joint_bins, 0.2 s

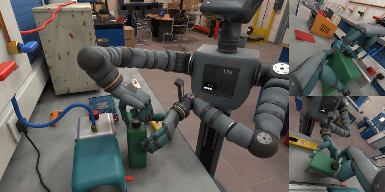R joints 105 38 -89 61 134 -105 -84, 448 -168 178, 0 0 -100, -48 88 0, 25, tips 15 19 124, 15 74 125, 6 43 74, -10 40 66, -21 39 59. L joints 63 1 -92 115 -13 -97 161, 416 -172 112, 53 -79 -30, -83 -56 -1, 96, tips 17 13 122, 23 -112 120, 6 -109 125, -11 -108 121, -28 -103 103. Torso joints 684. Camera 818 71 506, -76 -44 -48, -49 87 -1

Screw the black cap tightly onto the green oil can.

127 127 128 127 128 128 127 66 128 128 128 128 128 128 128 128 128 128 128 128 128 128 128 128 128 128 128 128 128 128 248 128 128 128 128 128 128 128 128 128 128 128 128 128 128 128 128
